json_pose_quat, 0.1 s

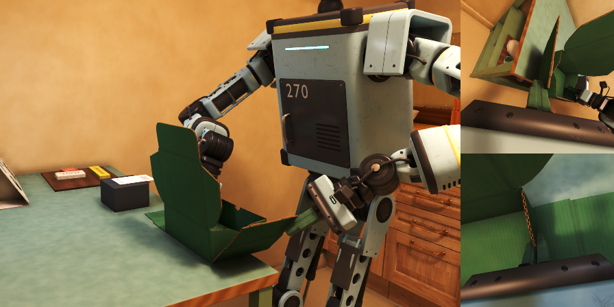R 442 -54 819, 41 3 -91, 3 -100 -2, 2. L 363 260 885, 62 -51 -59, 2 -75 67, 0. Base. Camera 923 895 1205, -53 -83 -19, -84 54 2
{"right": {"position": [0.442, -0.054, 0.819], "rotation": [0.012, -0.978, -0.012, -0.210], "gripper": 0.002}, "left": {"position": [0.363, 0.260, 0.885], "rotation": [0.333, 0.884, 0.127, 0.303], "gripper": 0.000}, "base": [0.000, 0.000, 0.000]}

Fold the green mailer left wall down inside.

{"right": {"position": [0.441, -0.055, 0.806], "rotation": [0.006, -0.978, -0.015, -0.209], "gripper": 0.000}, "left": {"position": [0.378, 0.233, 0.906], "rotation": [0.393, 0.870, 0.130, 0.268]}}
